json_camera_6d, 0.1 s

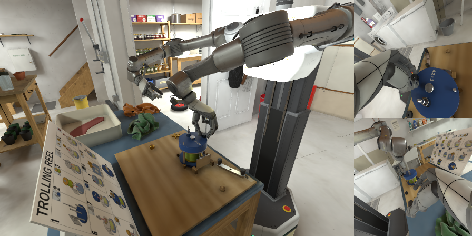R -84 -124 939, 84 51 18, -6 43 -90, 21, tips 15 24 122, 17 77 124, 7 47 80, -11 43 71. L 114 65 711, 4 90 42, -96 -8 27, 18, tips 16 -34 134, 25 -68 135, 6 -69 136, -11 -44 65. Base. Camera 498, -4 -90 -43
{"right": {"position": [-0.084, -0.124, 0.939], "rotation": [0.535, -0.749, -0.392, -0.061, 0.428, -0.902], "gripper": 0.021, "thumb": [0.015, 0.024, 0.122], "index": [0.017, 0.077, 0.124], "middle": [0.007, 0.047, 0.080], "ring": [-0.011, 0.043, 0.071]}, "left": {"position": [0.114, 0.065, 0.711], "rotation": [-0.281, 0.418, -0.864, -0.959, -0.080, 0.273], "gripper": 0.018, "thumb": [0.016, -0.034, 0.134], "index": [0.025, -0.068, 0.135], "middle": [0.006, -0.069, 0.136], "ring": [-0.011, -0.044, 0.065]}, "base": [0.000, 0.000, 0.000]}

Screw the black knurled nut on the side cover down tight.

{"right": {"position": [-0.084, -0.123, 0.939], "rotation": [0.536, -0.748, -0.392, -0.061, 0.429, -0.901], "gripper": 0.021, "thumb": [0.016, 0.024, 0.122], "index": [0.017, 0.077, 0.124], "middle": [0.007, 0.047, 0.080], "ring": [-0.011, 0.044, 0.071]}, "left": {"position": [0.115, 0.065, 0.711], "rotation": [-0.126, 0.429, -0.894, -0.991, -0.015, 0.132], "gripper": 0.001, "thumb": [0.019, -0.066, 0.122], "index": [0.023, -0.053, 0.130], "middle": [0.006, -0.052, 0.129], "ring": [-0.011, -0.044, 0.064]}, "base": [0.000, 0.000, 0.000]}
